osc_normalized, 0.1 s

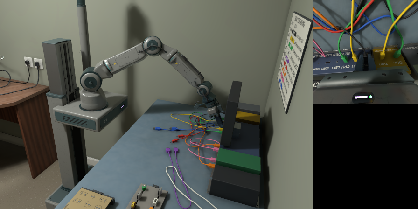R 773 147 51, 51 0 -86, 1 100 0, 12. Base. Camera 838 -1073 710, -31 85 -43, 93 36 3

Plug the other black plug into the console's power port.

[0.000, 0.000, 0.000, 0.000, 0.000, 0.000, 1.00, 0.000, 0.000, 0.000]
